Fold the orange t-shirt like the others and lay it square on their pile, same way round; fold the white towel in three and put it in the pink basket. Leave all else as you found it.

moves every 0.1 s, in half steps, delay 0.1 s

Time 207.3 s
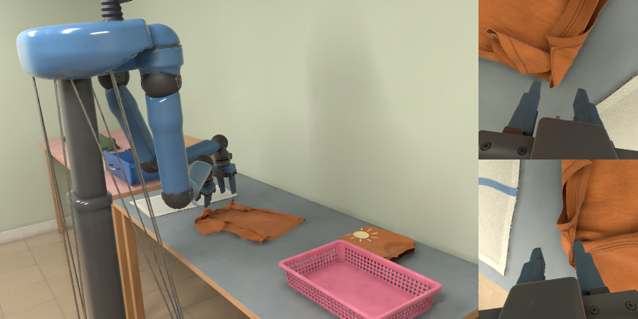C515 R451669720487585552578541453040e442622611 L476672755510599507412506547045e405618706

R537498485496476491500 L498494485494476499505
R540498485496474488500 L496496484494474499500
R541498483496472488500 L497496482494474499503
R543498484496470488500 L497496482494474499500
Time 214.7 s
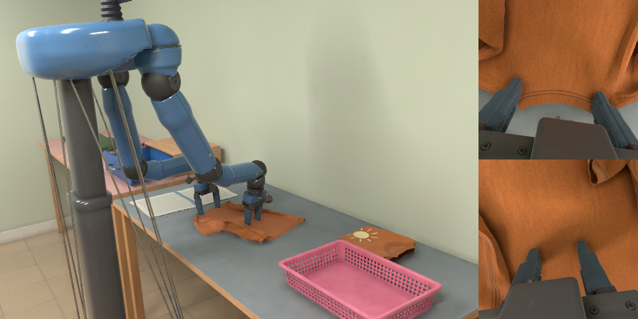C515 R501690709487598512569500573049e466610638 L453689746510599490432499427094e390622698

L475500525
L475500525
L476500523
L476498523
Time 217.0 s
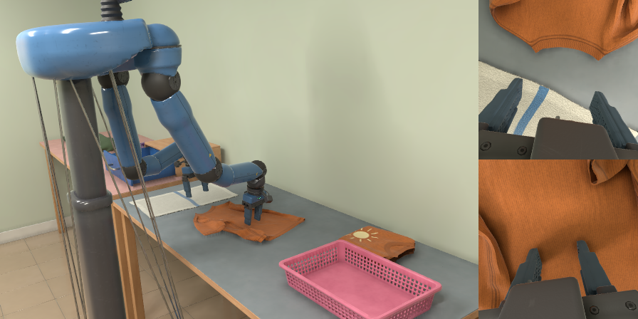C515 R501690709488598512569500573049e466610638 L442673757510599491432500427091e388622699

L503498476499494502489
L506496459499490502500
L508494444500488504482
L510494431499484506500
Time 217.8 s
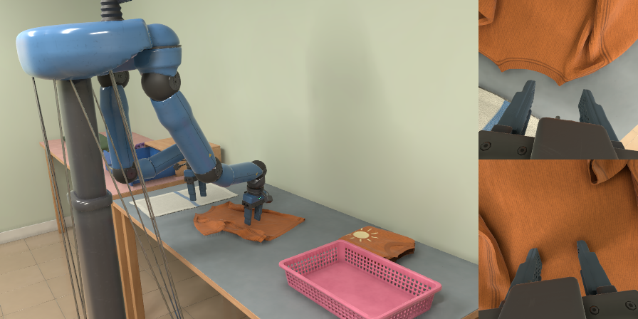C515 R501690709488598512569500573049e466610638 L445671733505599490448494415052e380623689

L514500424496482507496
L516504428497482505500
L517508431497484505495
L516510432498484503500
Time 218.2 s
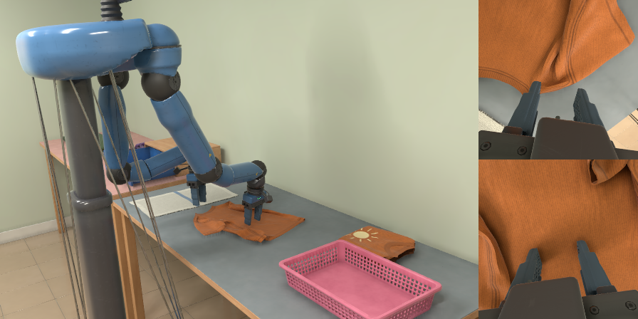C515 R501690709488598512569500573049e466610638 L448671717502600490461492408040e376622688

L516516435500484504496
L515522437500484504500
L516524439498484503497
L514522450498486503500
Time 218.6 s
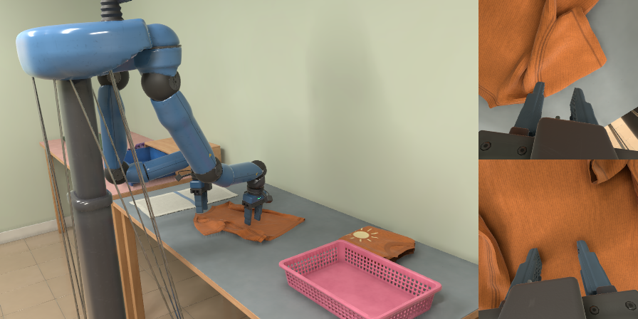C515 R501690709488598512569500573049e466610638 L451674704499600491471491405036e375622689

L512520461498490503500
L511516471499492502500
L507512481
L504504490498498499500
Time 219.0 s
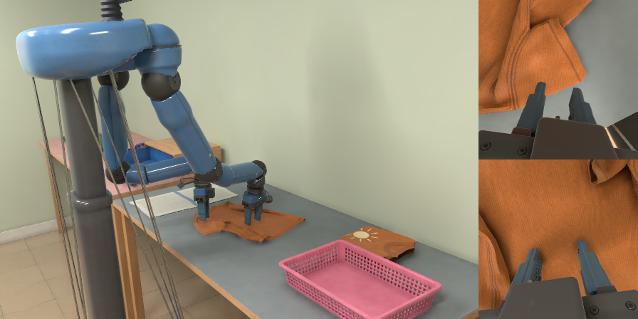C515 R501690709488598512569500573049e466610638 L454679694498599490480490403033e376622690

hold
L502500501
hold
hold
hold
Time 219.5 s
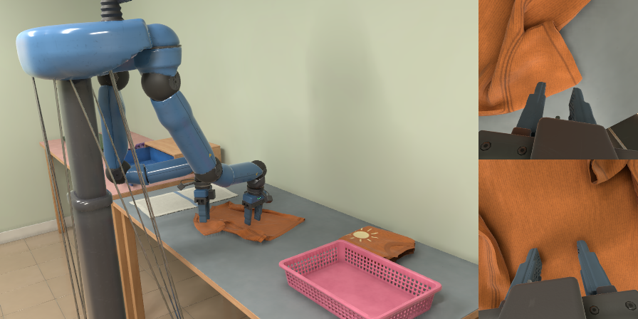C515 R501690709488598512569500573049e466610638 L454679693499599489480489403033e376622690

L501500503
L502502504
hold
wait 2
L502510497504500500500
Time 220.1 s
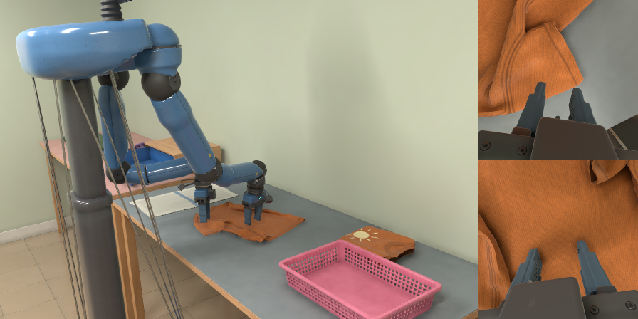C515 R501690709488598512569500573049e466610638 L454680694498599489480489403033e376622690

L501522494507500500500
L502530492510500499500
L502532492510498499500
L501530491510498499500
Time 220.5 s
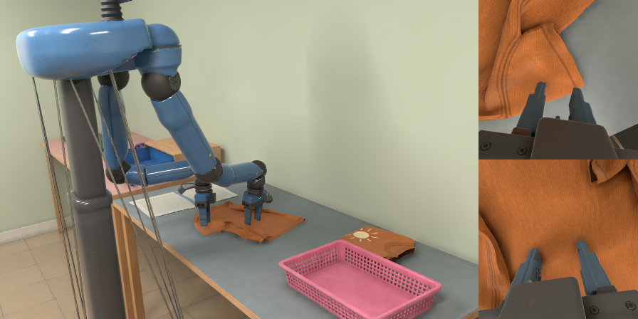C515 R501690709488598512569500573049e466610638 L454685692499600495480495402033e376622690

L502526492508500498500
L502514497
hold
L500500500
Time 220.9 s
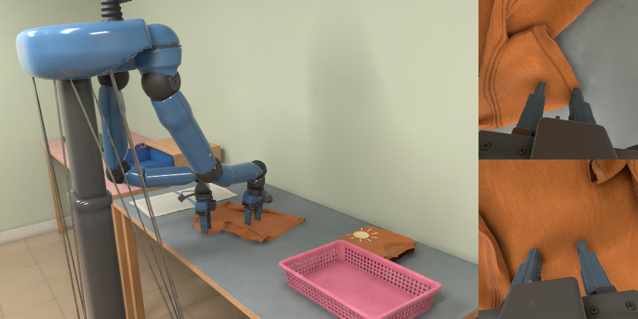C515 R501690709488598512569500573049e466610638 L455689691500600500481500402033e375622691

hold
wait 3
L499504502
L499506502
L502506501
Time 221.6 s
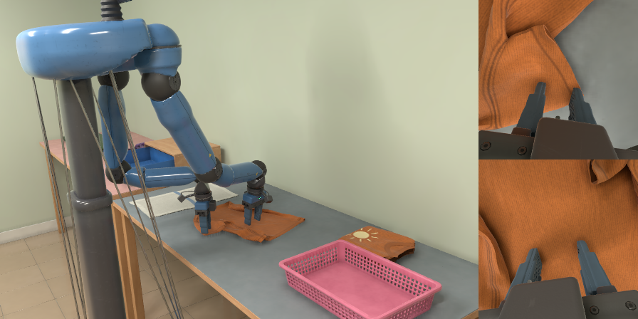C515 R501690709488598512569500573049e466610638 L454690691500600500481500402033e375622691

L502504501502500501497
L502504501
L500506500
L500508500
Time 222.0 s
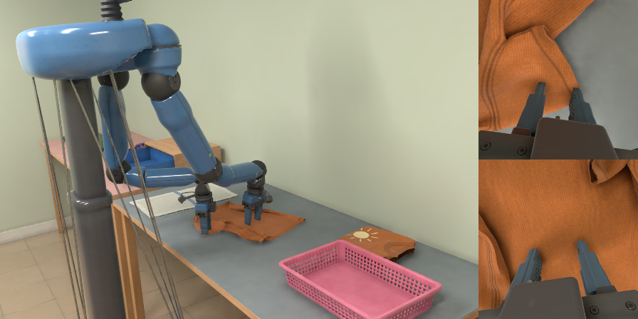C515 R501690709488598512569500573049e466610638 L455690691499600501481501402033e376622691

hold
L501506503
L501506503500500500496
L501506503
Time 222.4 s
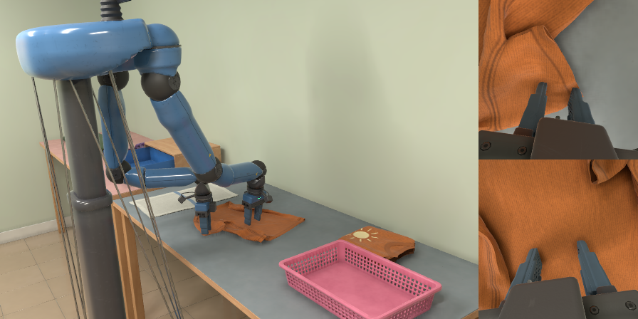C515 R501690709488598512569499573049e466610638 L455690691500600500481500402027e376622691

L500506504500500500496
L501506505
L501506505499500502496
L500506507
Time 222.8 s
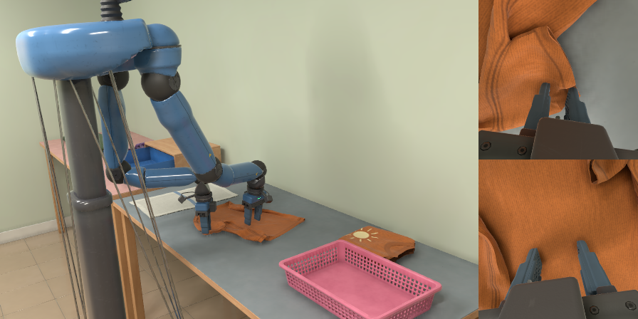C515 R501690709488598513569499573049e466610638 L455690692500600500481500402019e376622691

L500506507502500501496
hold
L500506504500500500495
L501506505
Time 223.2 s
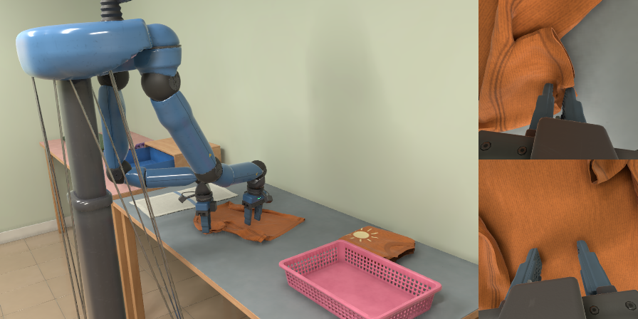C515 R501690709488598513569499573049e466610638 L455690692500600500481500402010e376622691

L500506507500500500495
L501506510502500501495
L501506510
L500506507
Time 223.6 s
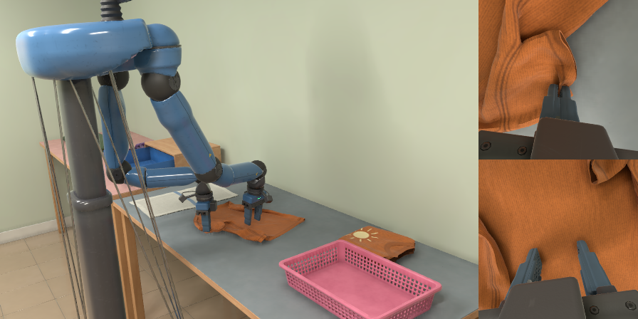C515 R501690709488598513569499573049e466610638 L455690694500600500481500402003e376622691

hold
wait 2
L495496501500502500500
L488488497500508500500
L482482496500512500500
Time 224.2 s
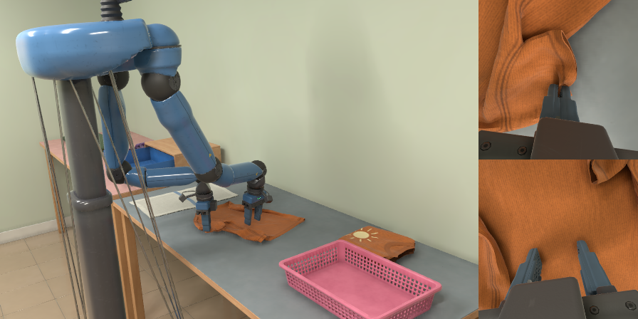C515 R501690709487598512569500573049e466610638 L454689694500600500479500402003e375622691

L476478493499516502500
L470482491499520502500
L467486492500522500500
L465490492500522500500
